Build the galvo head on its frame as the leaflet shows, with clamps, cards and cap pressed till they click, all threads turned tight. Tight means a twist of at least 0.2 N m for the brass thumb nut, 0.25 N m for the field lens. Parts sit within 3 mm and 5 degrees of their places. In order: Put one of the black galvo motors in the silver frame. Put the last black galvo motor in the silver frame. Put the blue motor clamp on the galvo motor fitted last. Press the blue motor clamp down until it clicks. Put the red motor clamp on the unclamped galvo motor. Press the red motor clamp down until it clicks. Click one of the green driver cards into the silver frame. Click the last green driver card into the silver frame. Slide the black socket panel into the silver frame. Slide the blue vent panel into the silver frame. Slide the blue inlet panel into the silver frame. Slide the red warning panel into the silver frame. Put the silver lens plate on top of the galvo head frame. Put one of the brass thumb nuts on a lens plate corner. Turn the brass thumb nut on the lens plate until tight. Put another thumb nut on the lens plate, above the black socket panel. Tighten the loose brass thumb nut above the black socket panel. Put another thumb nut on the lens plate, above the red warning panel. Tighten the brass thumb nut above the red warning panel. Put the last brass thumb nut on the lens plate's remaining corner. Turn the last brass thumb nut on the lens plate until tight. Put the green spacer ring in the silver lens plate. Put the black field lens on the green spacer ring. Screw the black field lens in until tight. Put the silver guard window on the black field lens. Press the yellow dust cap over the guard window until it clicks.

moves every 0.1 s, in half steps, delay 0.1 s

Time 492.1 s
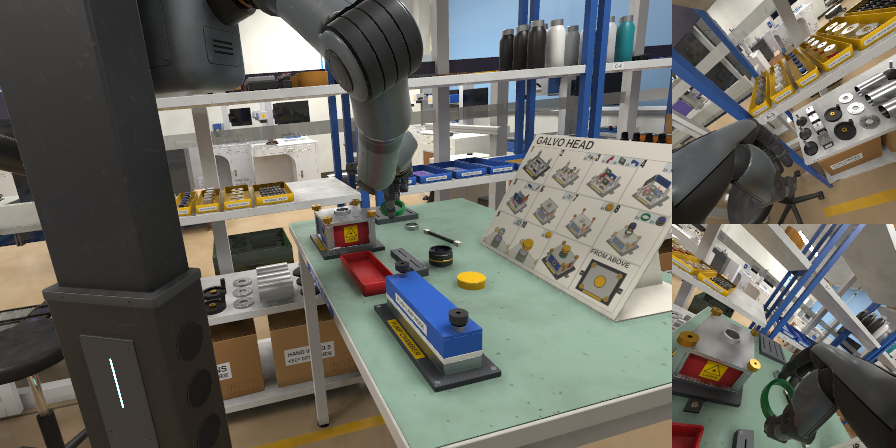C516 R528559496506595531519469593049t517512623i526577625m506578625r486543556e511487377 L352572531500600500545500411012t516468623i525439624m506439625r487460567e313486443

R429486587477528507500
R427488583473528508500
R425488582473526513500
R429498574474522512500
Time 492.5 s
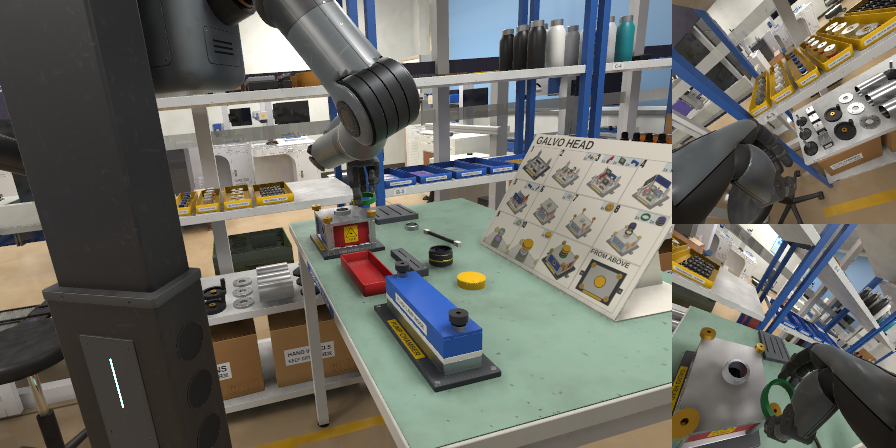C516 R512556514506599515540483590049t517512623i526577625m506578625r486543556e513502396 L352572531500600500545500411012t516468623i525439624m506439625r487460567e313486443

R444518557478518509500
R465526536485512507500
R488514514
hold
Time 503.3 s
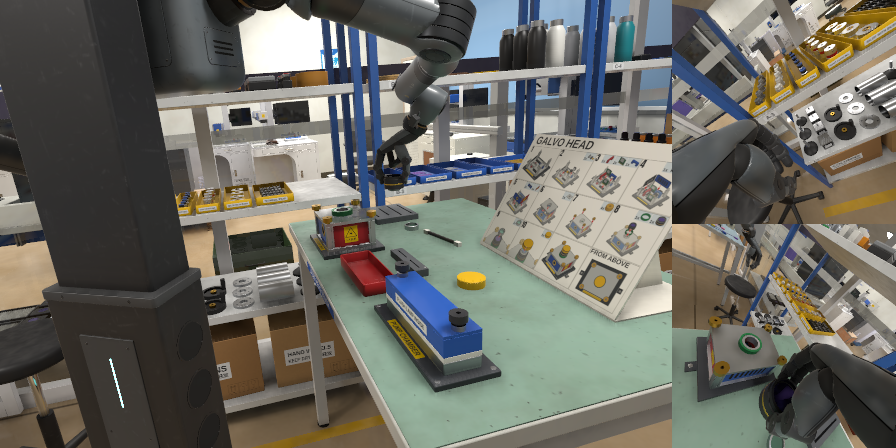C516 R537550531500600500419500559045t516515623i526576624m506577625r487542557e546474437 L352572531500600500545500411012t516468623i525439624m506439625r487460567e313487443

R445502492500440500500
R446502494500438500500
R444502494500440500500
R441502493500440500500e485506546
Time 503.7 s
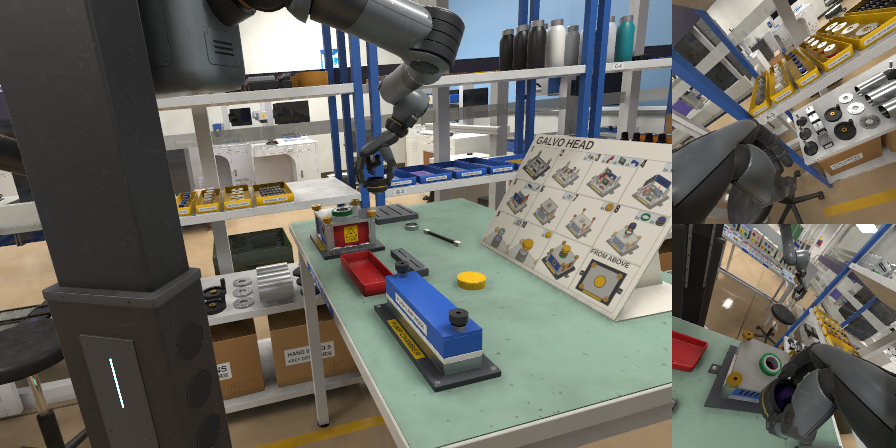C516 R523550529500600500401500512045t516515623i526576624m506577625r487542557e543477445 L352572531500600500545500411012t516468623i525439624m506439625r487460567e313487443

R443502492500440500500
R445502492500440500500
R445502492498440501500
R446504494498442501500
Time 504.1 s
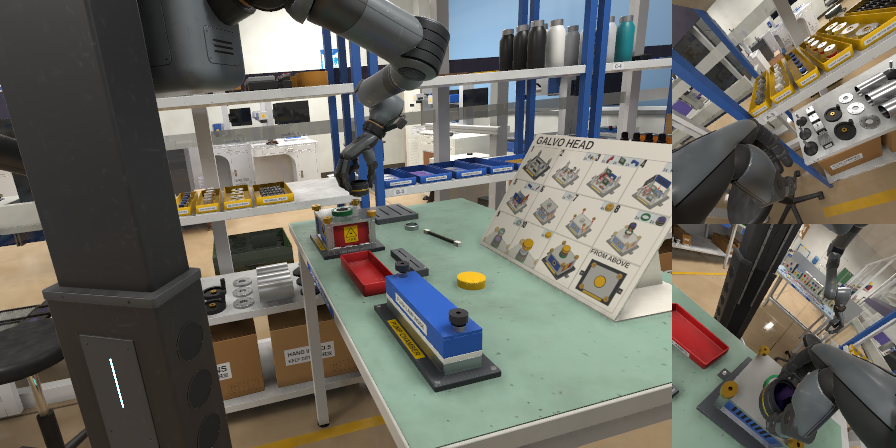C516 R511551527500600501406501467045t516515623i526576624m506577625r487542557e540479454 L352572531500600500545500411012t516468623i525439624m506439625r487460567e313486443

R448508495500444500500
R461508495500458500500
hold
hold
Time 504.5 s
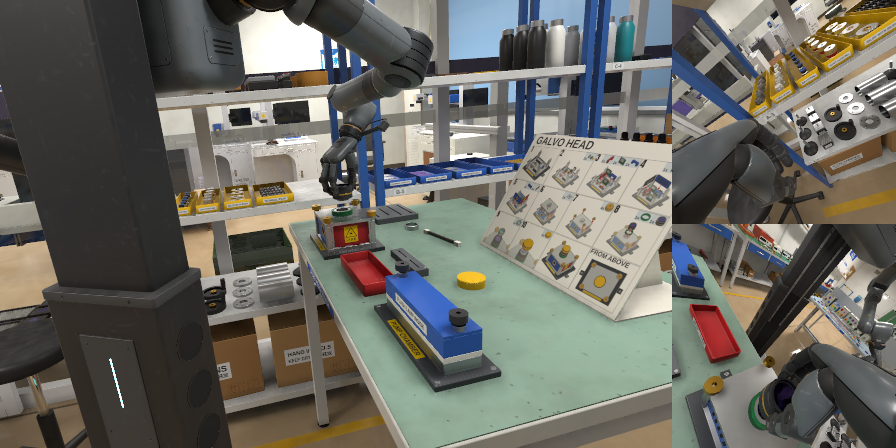C516 R500553526500600500426500433045t516515623i526576624m506577625r487542557e535481463 L352572531500600500545500411012t516468623i525439624m506439625r487460567e313486443

R502500499
R502500499500500500500
hold
R498498501
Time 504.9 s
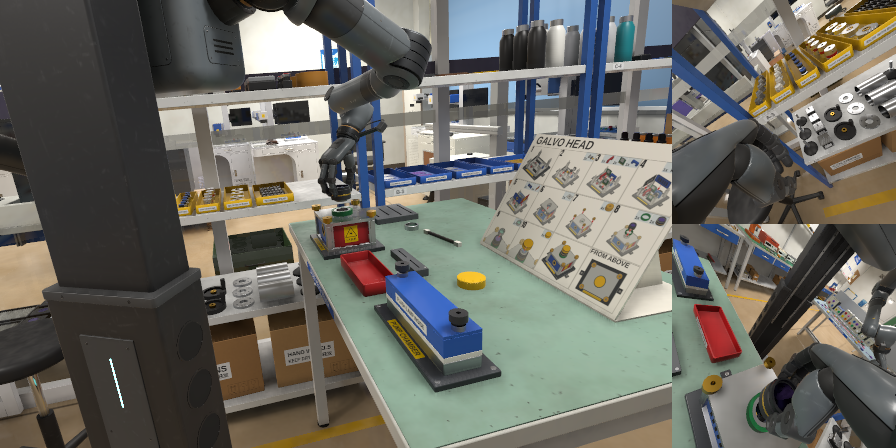C516 R500553526500600500427500432045t516515623i526576624m506577625r487542557e534482463 L352572531500600500545500411012t516468623i525439624m506439625r487460567e313486443

hold
hold
R499498498t504533492r500501500
hold
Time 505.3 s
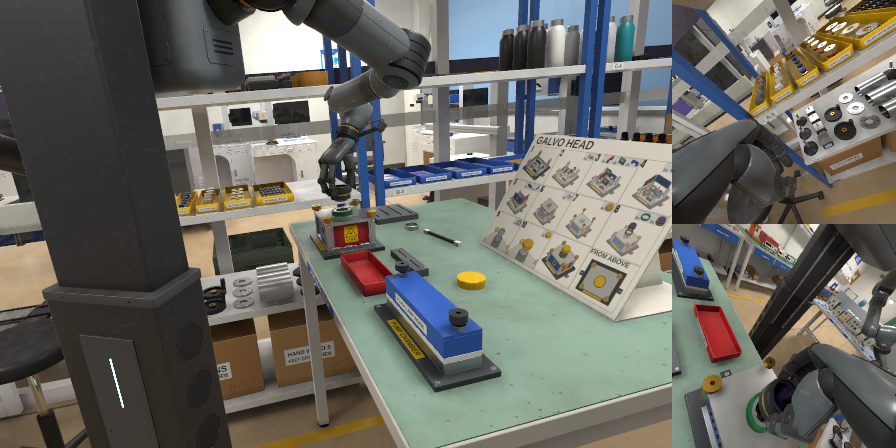C516 R500553526500600500427500432045t516515623i526576624m506577625r487542557e534482463 L352572531500600500545500411012t516468623i525439624m506439625r487460567e313486443

hold
hold
R499510504
R502522506
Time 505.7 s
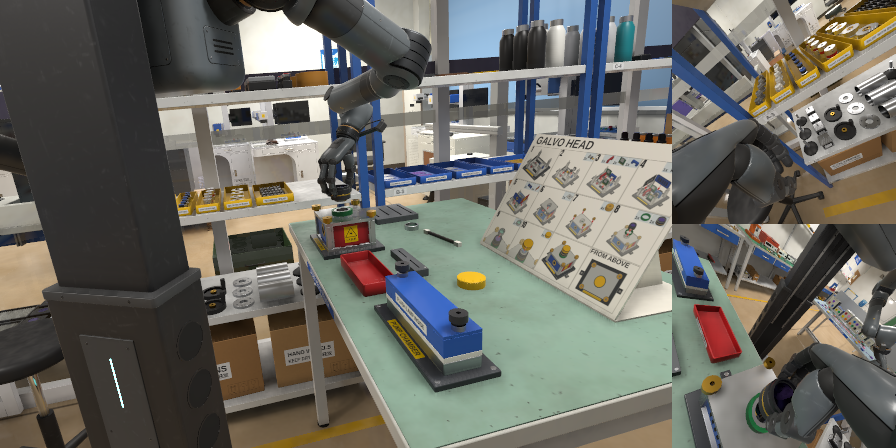C516 R500553526500600500427500432045t517515623i526576624m506577625r486543557e534482463 L352572531500600500545500411012t516468623i525439624m506439625r487460567e313486443

R501526504
R501526502
R501520502
R500516500
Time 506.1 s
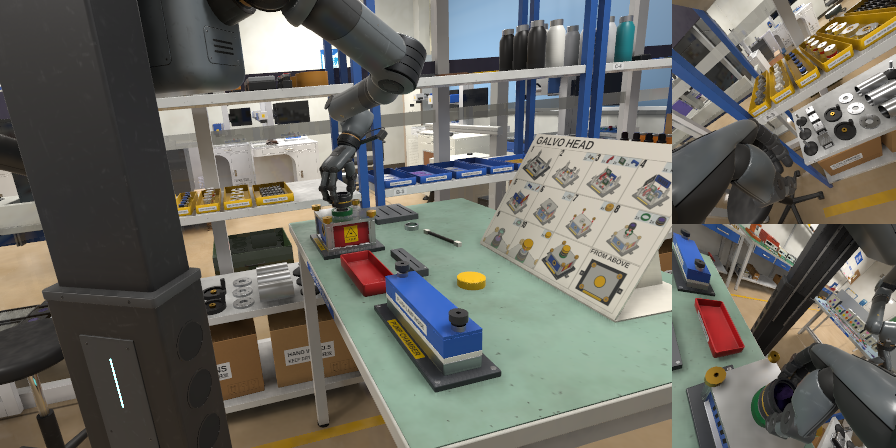C516 R500559527500600500427500432045t517515623i526576624m506577625r486543557e532484465 L352572531500600500545500411012t516468623i525439624m506439625r487460567e313486443

R500508500502502499500
hold
hold
hold
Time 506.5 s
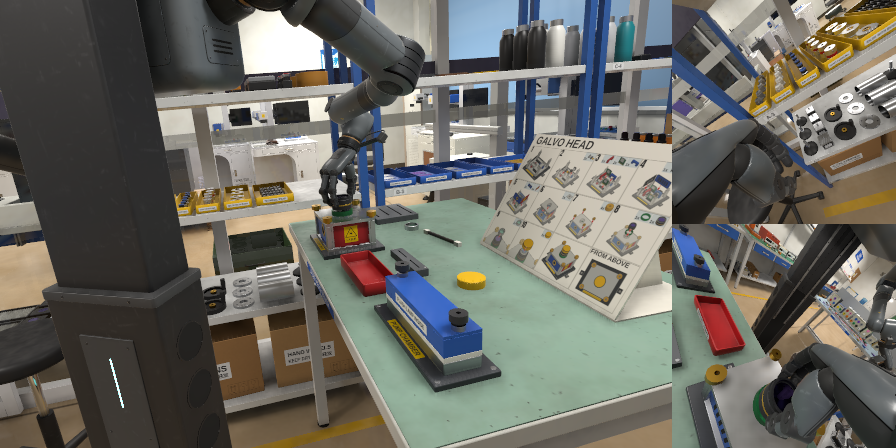C516 R500560527501600501426501432045t517515623i526576624m506577625r486543557e531484465 L352572531500600500545500411012t516468623i525439624m506439625r487460567e313486443

R500502500500518500500
R500502500500540500500
R500502500501570502500e524502451
R500502500501594502500
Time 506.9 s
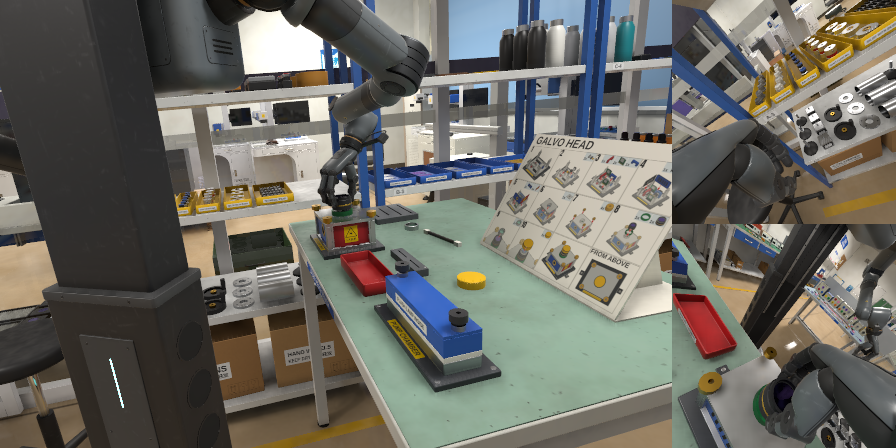C516 R500560527501600501418501443045t517515623i526576624m506576625r486543557e533485462 L352572531500600500545500411012t516468623i525439624m506439625r487460567e313486443

R498502501500608500500
R498502501500612500500
R500504500500612500500e524494407
R500504500500610500500
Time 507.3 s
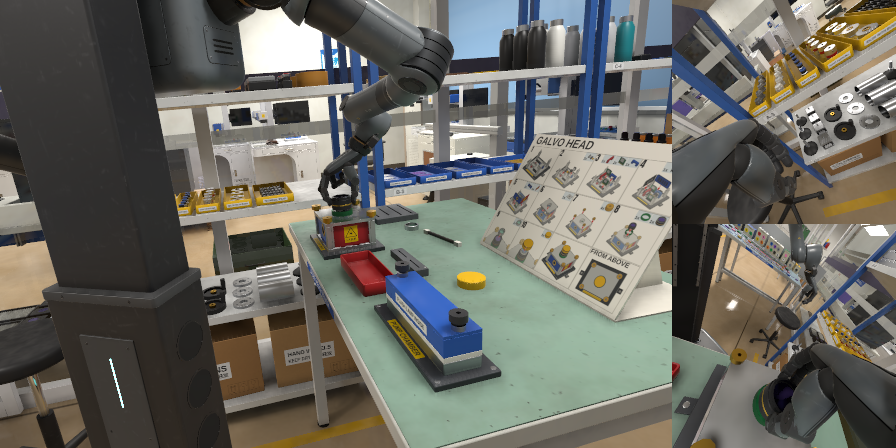C516 R500560527501600501401501513045t517515623i526576624m506576625r486543557e539485444 L352572531500600500545500411012t516468623i525439624m506439625r487460567e313486443

R500504500501606502500e486528408
R500504500503604501500e456560407
R498502501502602499500
R498502501502602499500e403592431
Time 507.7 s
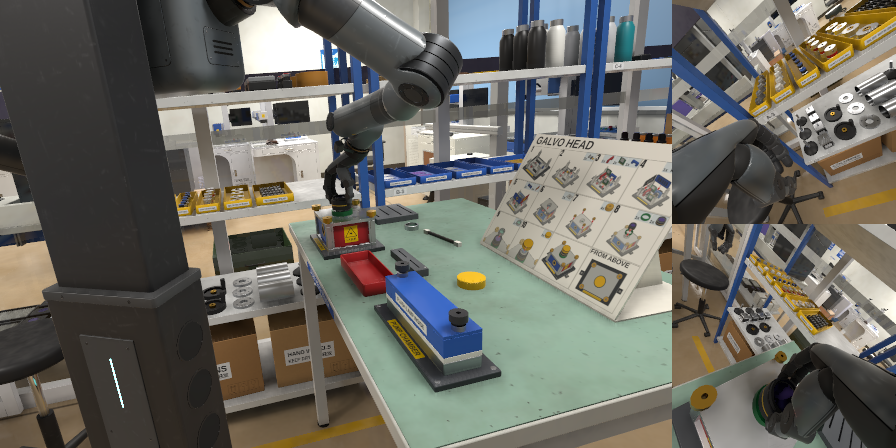C516 R500560527501600500439500579045t517515623i526576624m506576625r486543557e537490425 L352572531500600500545500411012t516468623i525439624m506439625r487460567e313487443

R498502501502604499500
R500502500500612500500
R500502500500612500500
R500502500502614499500
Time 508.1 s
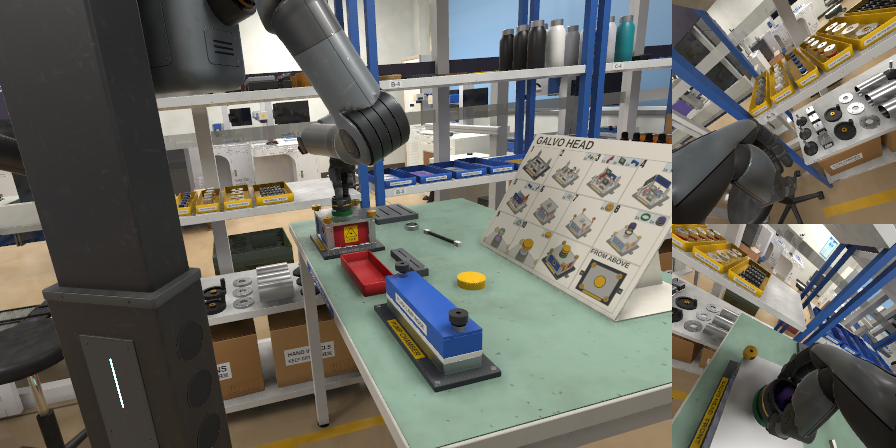C516 R500561527500600500521500598045t516515623i526575624m506576625r486543557e513509414 L352572531500600500545500411012t516468623i525439624m506439625r487460567e313487443

R500502500499614498500e373544543
R498502501500614500500e428524566
R498502501500614500500e482510583
R500502500499612498500e497502593
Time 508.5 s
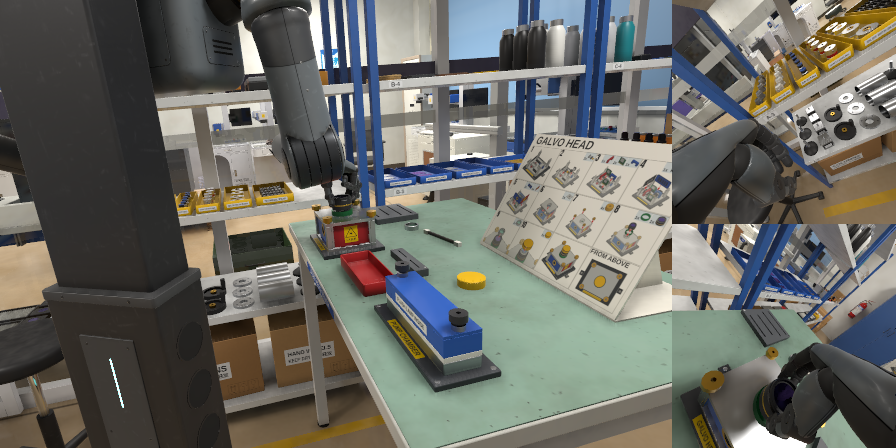C516 R500561528500600500586500551044t516515623i526576624m506577625r486543557e489519422 L352572531500600500545500411012t516468623i525439624m506439625r487460567e313486443

R500502500499596498500e477500582
R498502501499570498500
R497502499500540500500
R497502499500518500500
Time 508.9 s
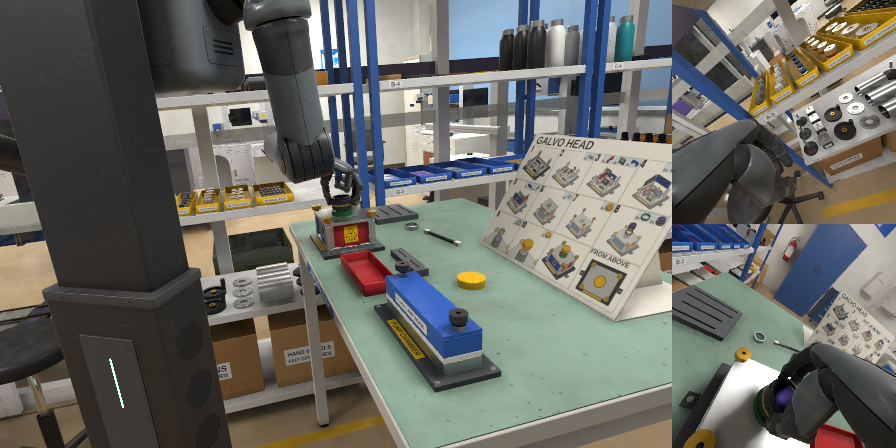C516 R500561528501600500600499492044t516515623i526576625m506577625r486543557e485519438 L352572531500600500545500411012t516468623i525439624m506439625r487460567e313486443

hold
hold
hold
R498502501498498501500t503517498i499491499m500491498
R498502501498494501500t500499500i500499500m500499500
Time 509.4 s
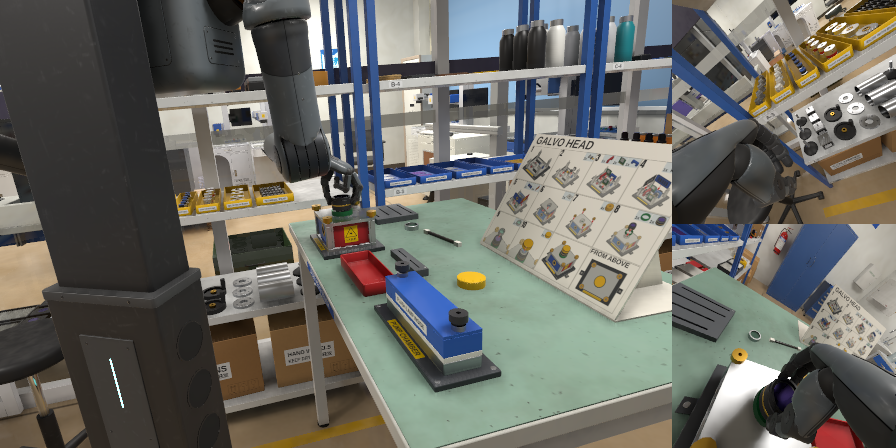C516 R500561527501600501599500488045t516515623i526576625m506577625r486543557e483519440 L352572531500600500545500411012t516468623i525439624m506439625r487460567e313486443

R498502501500492500500i500501500m500501500
R498502501500490500500t499499500i500501500m500501500
R498502501500478500500t500499500i500502500m500502500
R498502501500460500500t500498500i500502500m500502500
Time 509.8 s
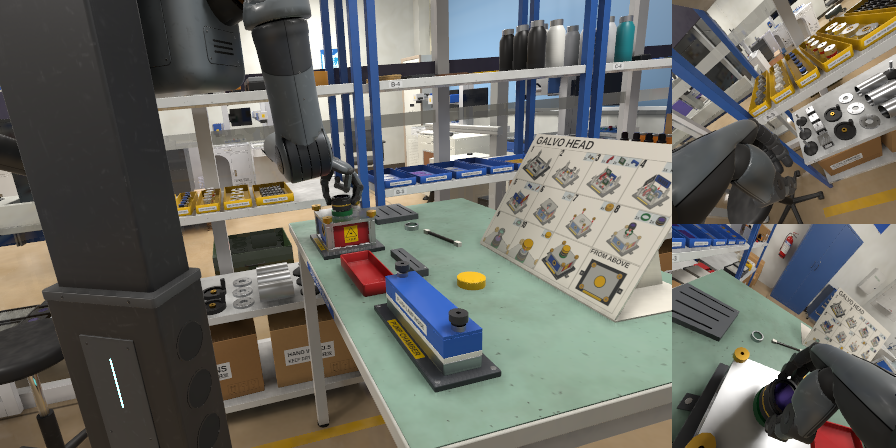C516 R500561527500600500600500493049t516513624i526578625m506579625r486543557e484519439 L352572531500600500545500411012t516468623i525439624m506439625r487460567e313486443

R499500498500430500500t500496500i500505500m500504500r500499504e562494443
R499498498501406502500t500498500r500499505
R501498497501392502500t501500500i500502500m500502500r500499505
R499500498501388502500m500500499r500499505e609456433
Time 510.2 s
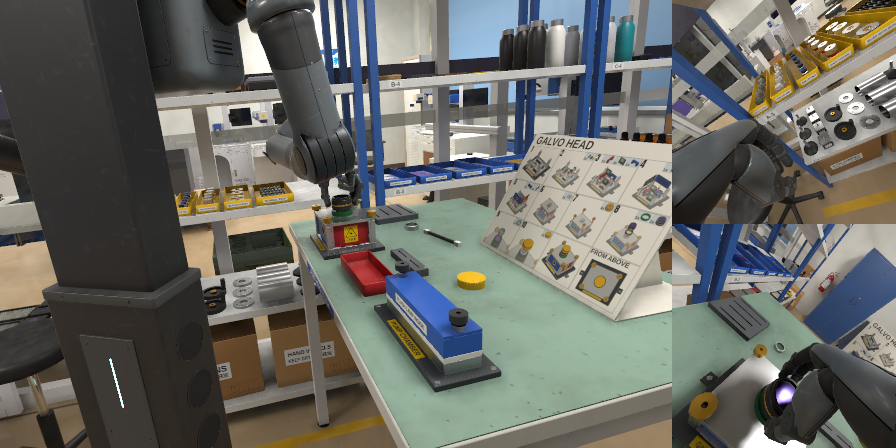C516 R500561528501600499591500541056t516510624i527582625m506582625r487542560e496518429 L352572531500600500545500411012t516468623i525439624m506439625r487460567e313486443

R499500498501388502500r500499504
R500498500501386502500t500501500m500499500r500499504e620424467
R500498500503386501500
R500498500501388502500
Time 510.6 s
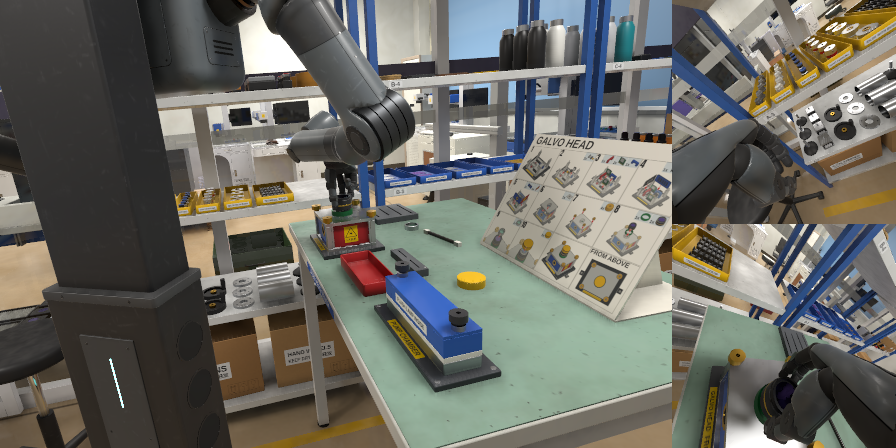C516 R499561527501600499532500595055t517511624i527582625m506582624r487541565e519506418 L352572531500600500545500411012t516468623i525439624m506439625r487460567e313487443

R500498500501398502500
R503496501501408502500
R504498501501414502500
R507498502499420503500
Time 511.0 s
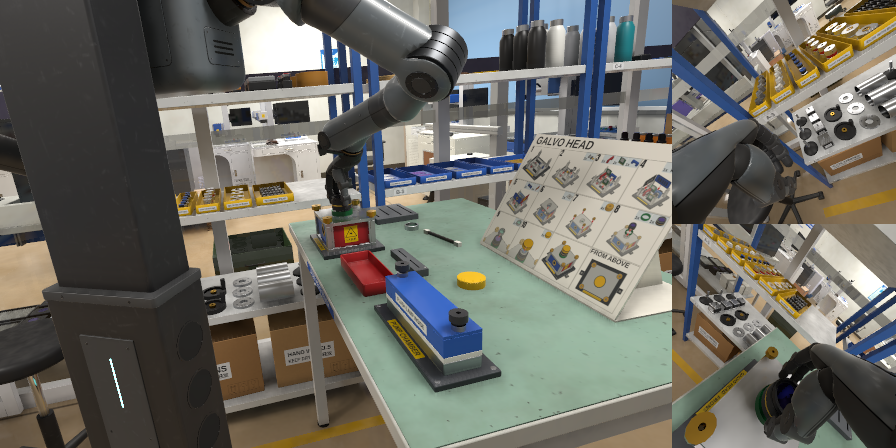C516 R499561527501600500457500590054t517511624i527582625m506582625r487541566e541484426 L352572531500600500545500411012t516468623i525439624m506439625r487460567e313487443

R507496502498424501500
R504496501500418500500
R500496500499410503500
R497494503499400503500
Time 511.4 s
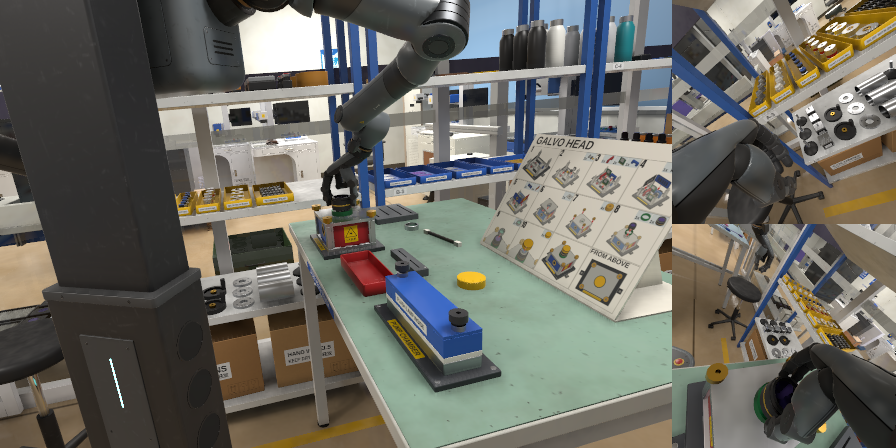C516 R501561527502600501414501551054t517511624i527582625m506582625r487541566e546471442 L352572531500600500545500411012t516468623i525439624m506439625r487460567e313487443

R497494503499392503500
R499498503498388501500
R499498503498388501500
R499496503497386499500
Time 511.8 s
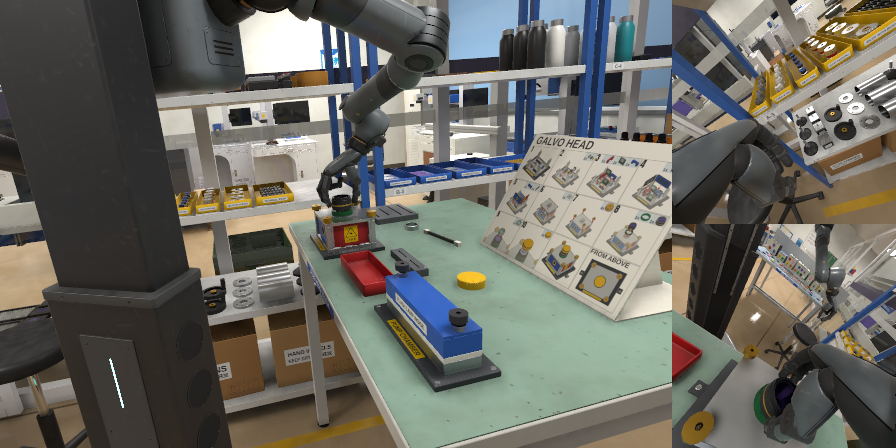C516 R500561527500600502403501478054t517511624i527582625m506582625r487541566e541475457 L352572531500600500545500411012t516468623i525439624m506439625r487460567e313487443

R501496502497388499500e453498579
R501496502499396498500
R501496502499422498500
R498498501499448498500
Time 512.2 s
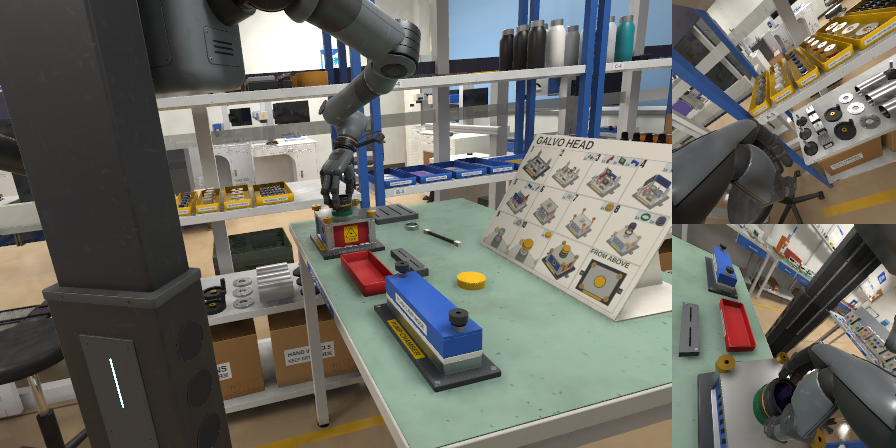C516 R500560527500600501448501414054t517511624i527582625m506582625r487541566e532476473 L352572531500600500545500411012t516468623i525439624m506439625r487460567e313487443

R500498500499476498500
R500500500
hold
R500500500500500500500
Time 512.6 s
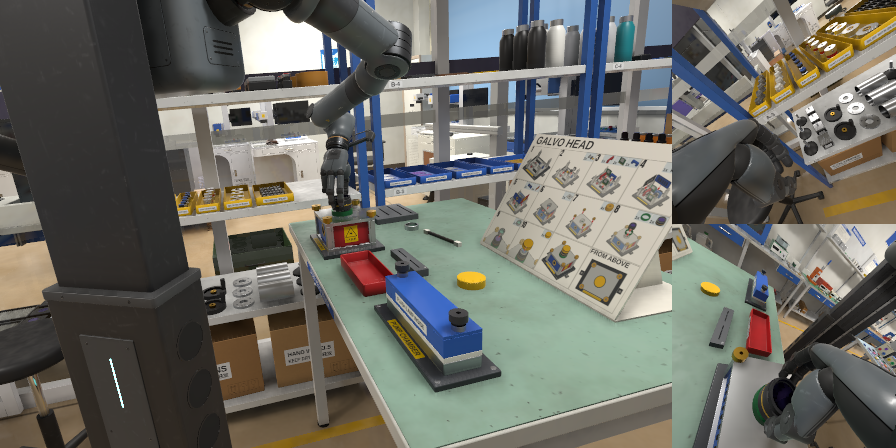C516 R500560527500600501470501405054t517511624i527582625m506582625r487541566e529476476 L352572531500600500545500411012t516468623i525439624m506439625r487460567e313487443

Rt500504500i500496500m500496500
R500500500500502500500t500505500i500495500m500495500
R500500500500506500500t500505500i500495500
R499500498500508500500t501509499m500497499
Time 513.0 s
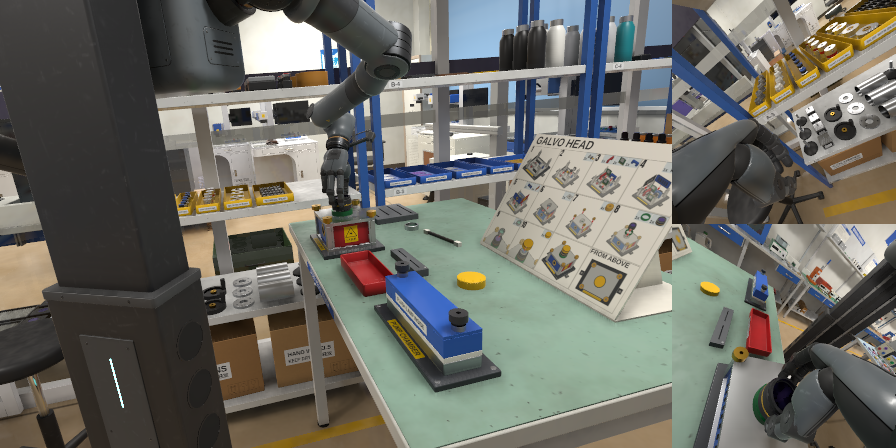C516 R500560527500600501469501405049t517513624i526579625m506578625r487541566e529476476 L352572531500600500545500411012t516468623i525439624m506439625r487460567e313487443

R499500498500512500500t502528494i499489498m500489496r500500498
R499500498498528501500t505544486i498480495m500481493r500500497
R499500498498550501500t505542487e516498478
R499500496500582500500t505538489m500481495r500500497
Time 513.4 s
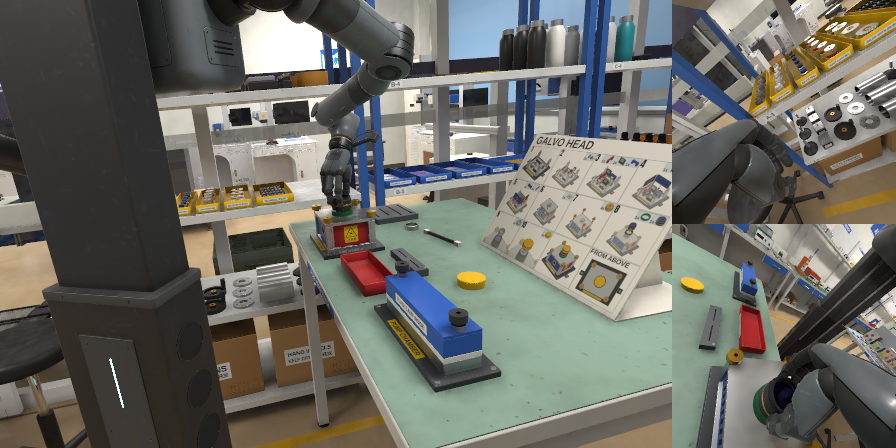C516 R500560527500600500454500411044t516516623i526577624m506577624r487541564e530476475 L352572531500600500545500411012t516468623i525439624m506439625r487460567e313487443

R497500497500606500500t504531492i499484497m500485496r500500497
R497500497501618502500t503524496i499488499m500489498e548496418
R497500499501620502500t503518497i499492499m500492498r500500497
R497500499500618500500t503513498i500494499m500495499
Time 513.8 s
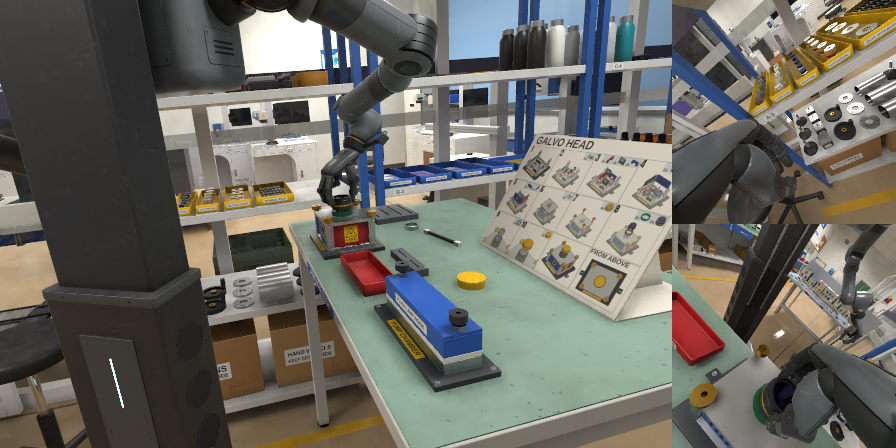C516 R500560527501600501409501459045t516515623i526577624m506576624r487541561e538476462 L352572531500600500545500411012t516468623i525439624m506439625r487460567e313486443

R497500499500614500500t503510499i500496499m500496499r500501497e536476413
R497500499501600502500t502508500i500497500m500497500
R500500500503588501500i500496500
R498500501502584499500t502514498i499494499m500495499r500501499e505508436
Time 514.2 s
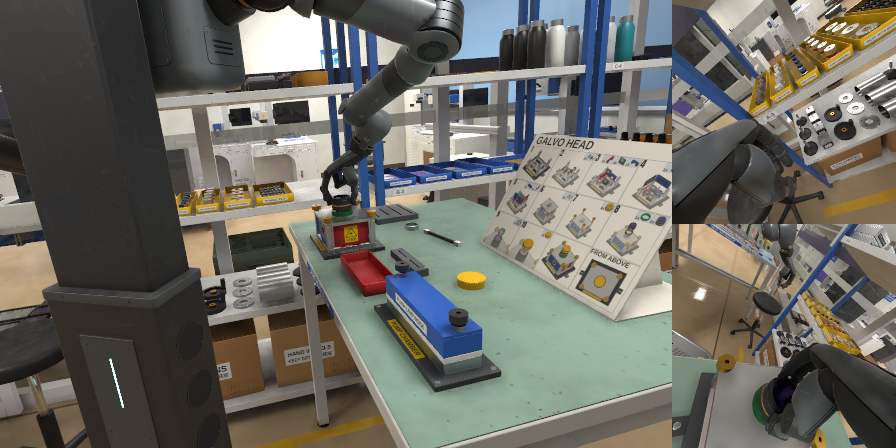C516 R500560527501600500411501545047t516514624i526578625m506577624r487542558e545472445 L352572531500600500545500411012t516468623i525439624m506439625r487460567e313486443

R496500499502580499500t502519497i499491499m500492498
R496500499503578501500e476562428
R494500502503580501500
R494500502502592499500t503518497
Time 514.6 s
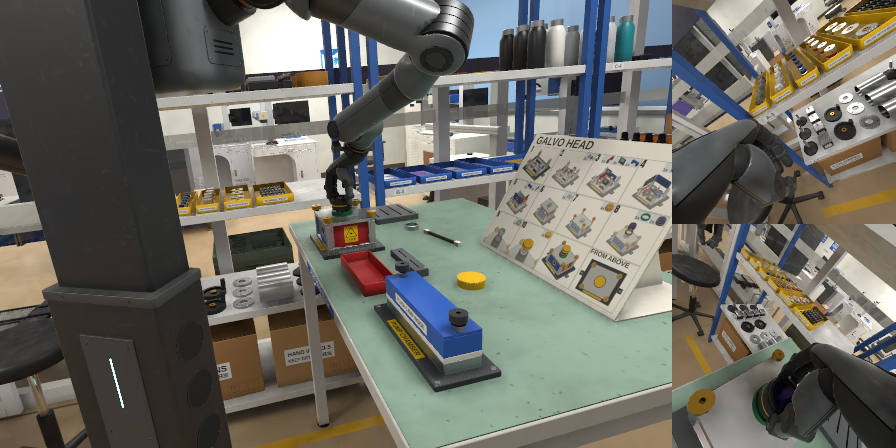C516 R500561527500600500451500587046t516515624i526577625m506577624r487542557e544477432 L353572531500600500545500411012t516468623i525439624m506439625r487460567e313486443

R497500503502604499500t503517498i499493499m500493499r500501499
R499500503502614499500t503516498
R499500503501620497500m500494499
R499500503499620498500t503515498i499494499e374592520
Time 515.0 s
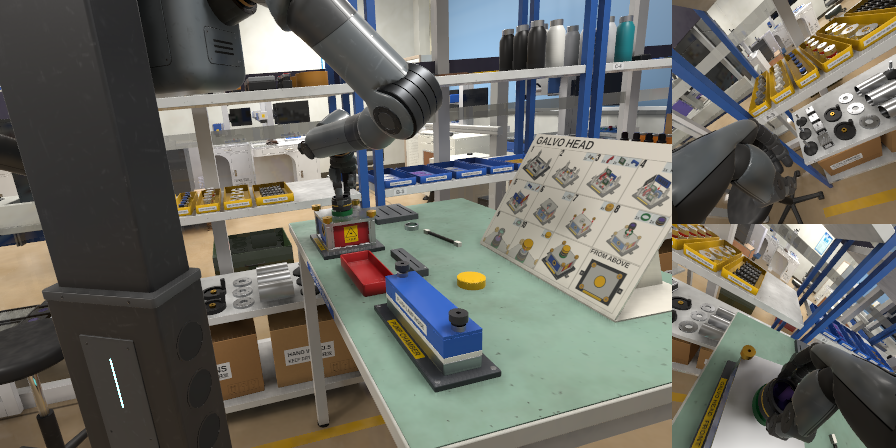C516 R500561527499600500525500597046t516514624i526577625m506577625r486543556e526501418 L352571531500600500545500411012t516468623i525439624m506439625r487460567e313486443

R499500503499622498500t503514498m500495499
R501500504499620498500
R501498502499612496500t503514498i500495499e394536577
R499498503499590496500t503515498i500495499e430516572
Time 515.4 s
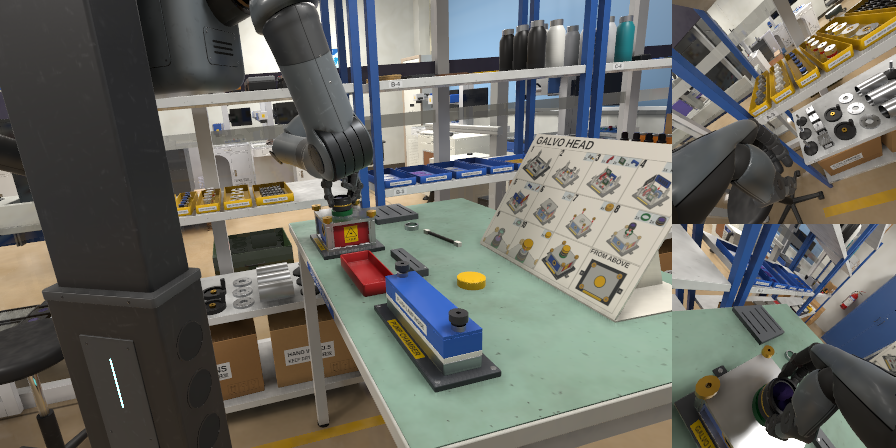C516 R500561527499600500585501552046t516514624i526577624m506576625r486543556e500517425 L352572531500600500545500411012t516468623i525439624m506439625r487460567e313487443

R499498503499562498500t503517498i499494500m500494499
R499498503500532500500t503517498i499492500e482502531
Ri499492499m500493498
Rt503516498
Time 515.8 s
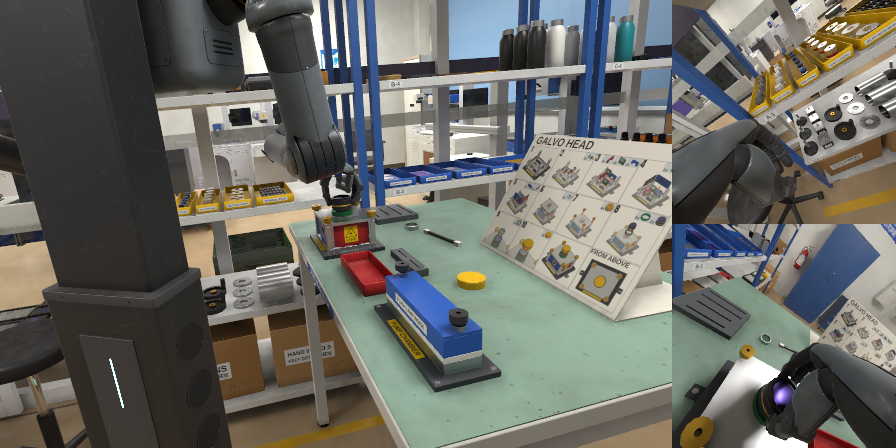C516 R500561527500600501600500505046t516515624i526578625m506577625r486543556e490519436 L352572531500600500545500411012t516468623i525439624m506439625r487460567e313486443

Rt503514499i499494499m500494499
Rt502510499i500496499m500496499
R499498503500496500500t501503500i500499500m500499500
R501498504500492500500t500499500i500501500m500501500
R501500504500478500500t500499500m500501500
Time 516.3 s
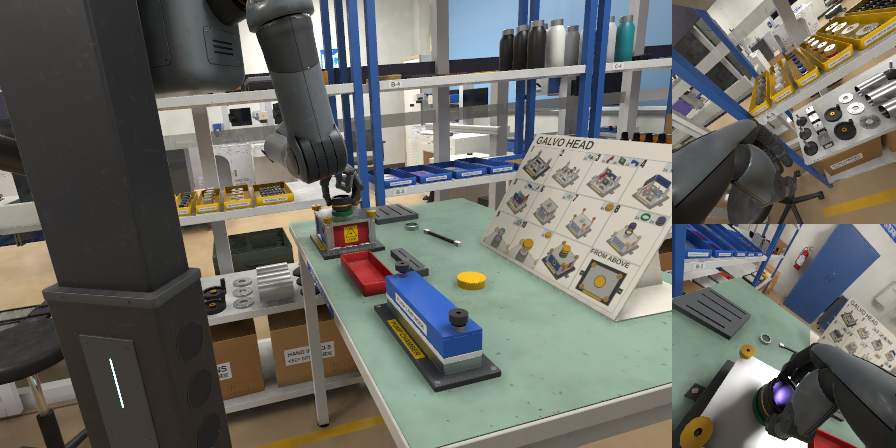C516 R500561527500600500600500507047t517514624i526578625m506577625r486543556e490519436 L352572531500600500545500411012t516468623i525439624m506439625r487460567e313487443

R499500503499458498500t500499500i500502500m500502500
R500500500500428500500t500498500i500503500m500502500
R499500498500404500500t500497500i500503500m500503500e589472435
R499500498500392500500
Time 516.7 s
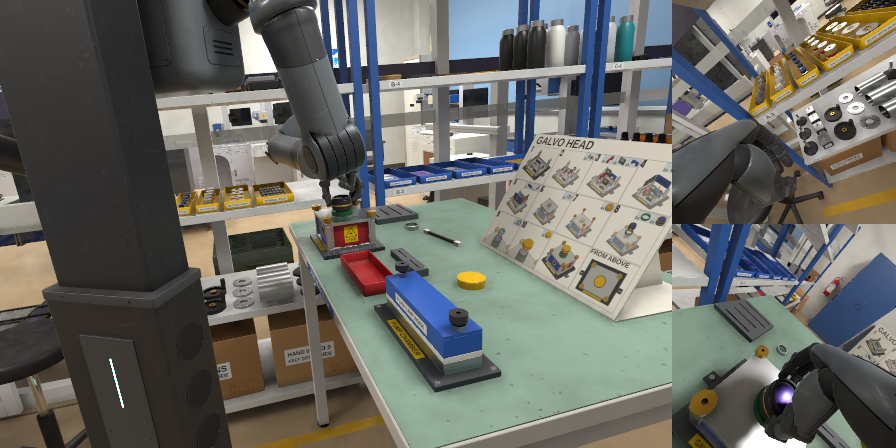C516 R500561528500600500589500545052t516511624i527581625m506580625r486543556e498518430 L352572531500600500545500411012t516468623i525439624m506439625r487460567e313486443

R499500498500386500500
R500500500501386502500t500501500r500498504e615422465
R498500501501386502500r500499505
R498500501499384503500r500499505
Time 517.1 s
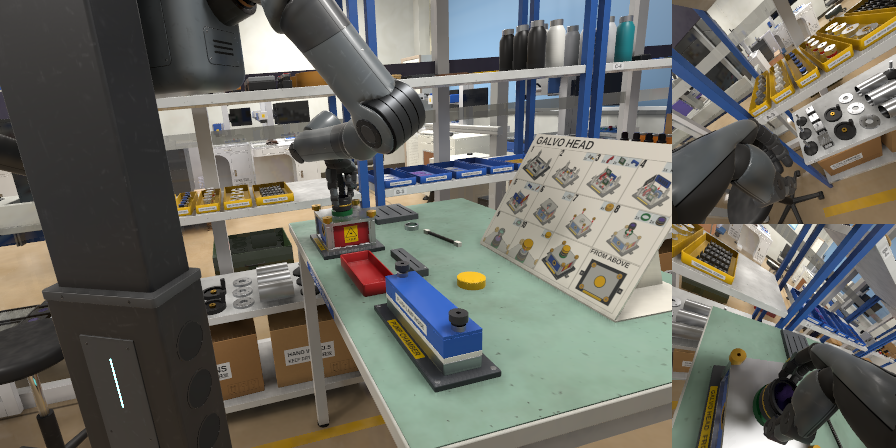C516 R500561527501600500527500596055t516510624i527582625m506582625r487542558e520506419 L352571531500600500545500411012t516468623i525439624m506439625r487460567e313486443

R497498499499388503500r500499505
R502496499501402502500t500501500r500499505
R504498501501418502500r500499504
R504500501501426502500
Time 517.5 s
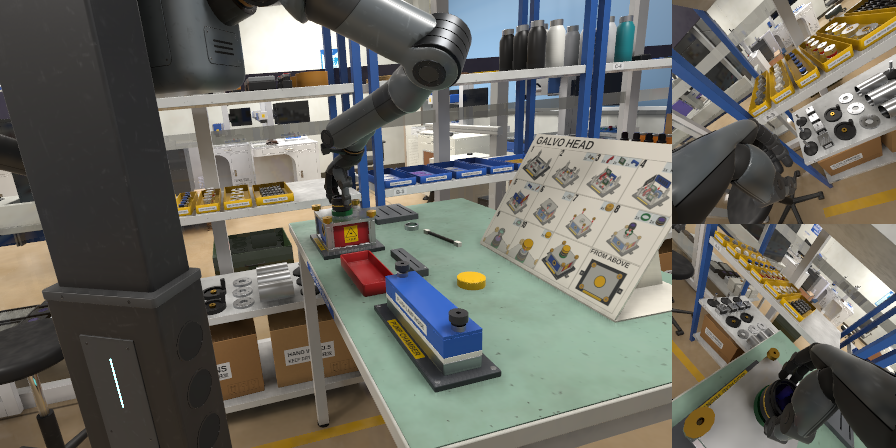C516 R499561527501600500453500588054t516511624i527582625m506582625r487541565e541483427 L352572531500600500545500411012t516468623i525439624m506439625r487460567e313486443

R504498501500428500500
R504498501498428501500
R501498502498426501500
R496496501499412503500r500500501
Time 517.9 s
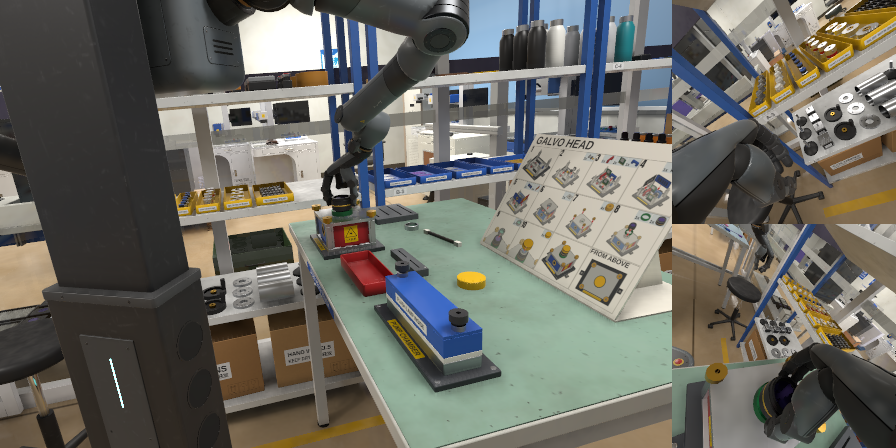C516 R501561527502600501415501552054t517511624i527582625m506582625r487541566e547469442 L352572531500600500545500411012t516468623i525439624m506439625r487460567e313486443

R497498499499396503500
R498498501498386501500
R497498503498386501500
R496498501498384501500
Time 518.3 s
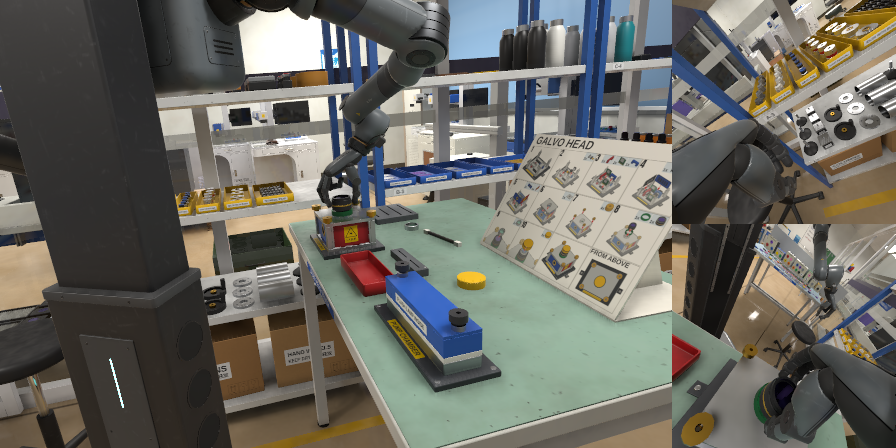C516 R500561527501600502402501480054t517511624i527582625m506582625r487541567e542473456 L352572531500600500545500411012t516468623i525439624m506439625r487460567e313486443

R500498500497384499500
R500496500497386499500e453498577
R500496500497390499500
R500498500499410498500
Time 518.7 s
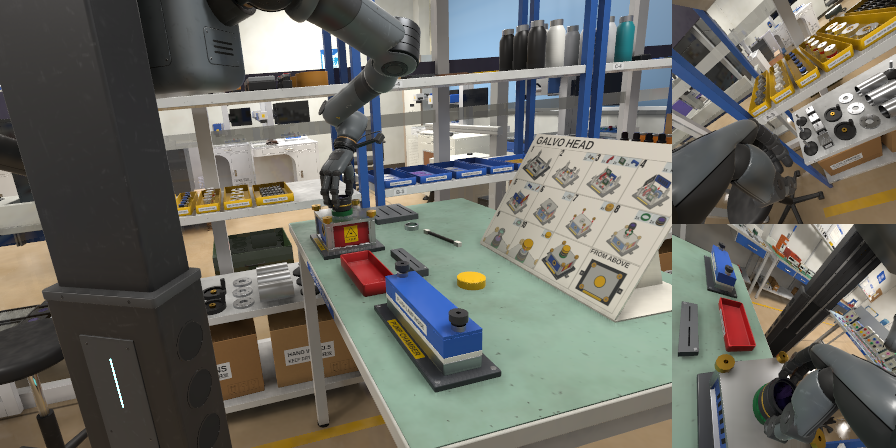C516 R500561527499600501441501419054t517511624i527582625m506582625r487541567e533475472 L352572531500600500545500411012t516468623i525439624m506439625r487460567e313487443

R500498500499436498500
R500498500499466498500
hold
hold
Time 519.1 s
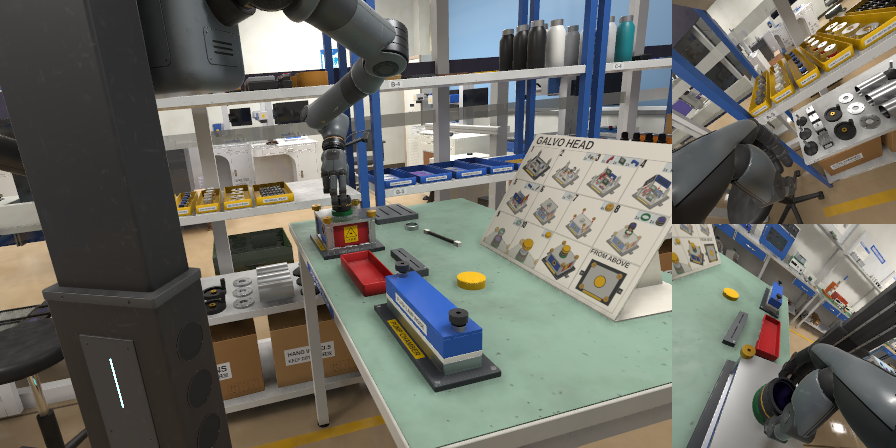C516 R500560527500600501486501401054t517511624i527582625m506582625r487541567e528474478 L352572531500600500545500411012t516468623i525439624m506439625r487460567e313487443

hold
hold
R500500500500502500500t500504500i500496500m500495500
R500500500500504500500t500505500i500495500
R500500500500506500500
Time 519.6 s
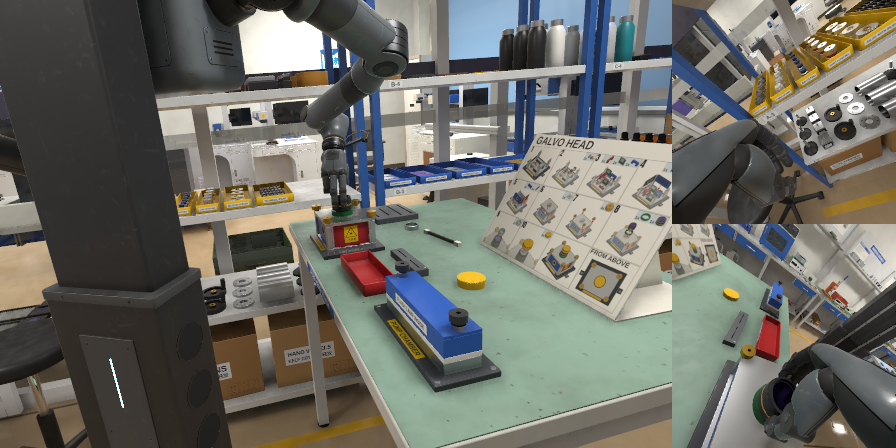C516 R500560527500600501486501401051t516512624i527580625m506579625r487541567e528475478 L352572531500600500545500411012t516468623i525439624m506439625r487460567e313487443

R499500498500510500500t501509499i500497500m500496499r500500499
R499500498500524500500t503529494i499487498m500487496r500500497
R500500500500544500500t505545484i498479495m500479492e511498488
R499500498500576500500t505543485m500480493r500500497
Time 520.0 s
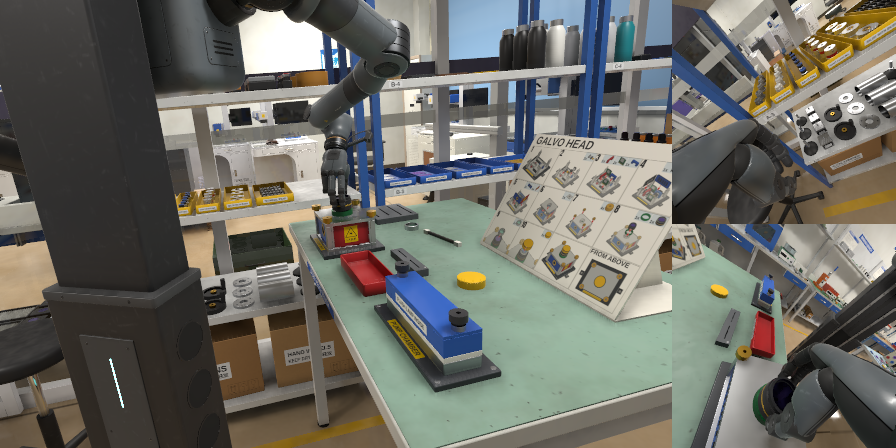C516 R500560527500600501472501404046t516515624i526577625m506577624r487541565e529475477 L352572531500600500545500411012t516468623i525439624m506439625r487460567e313487443

R499500498500604500500t504539488m500480494r500500497
R497500497501614502500t503531492i499484497m500484496r500500497e546500431
R497500497501616502500t503524495i499488498m500488497r500500497
R497500499501618502500t503517497i499492499m500491498r500500497
